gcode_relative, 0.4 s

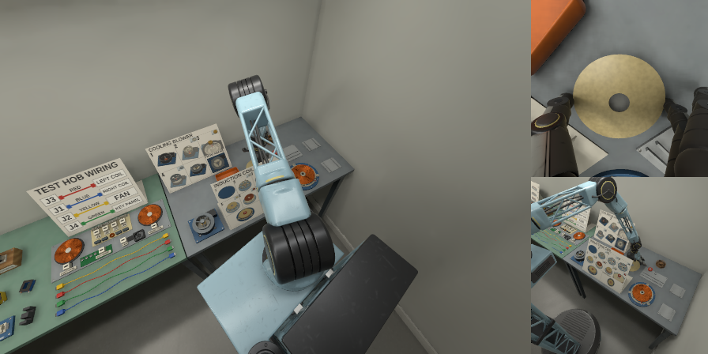R 672 -381 22, 5 4 -100, 53 -85 0, 151, tips 0 -89 176, 30 120 161, 0 85 178, -30 120 161. Base. Camera -6 155 1133, 43 -38 -82, -67 -75 0

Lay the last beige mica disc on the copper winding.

G91 G1 X0.1 Y-0.1 Z1.8 A0.0 B0.0 C0.0 S135.3
M100 (thumb) 0.0 1.0 0.1
M100 (index) 0.0 -3.2 3.0
M100 (middle) 0.0 -1.1 0.4
M100 (ring) 0.0 -5.7 4.3
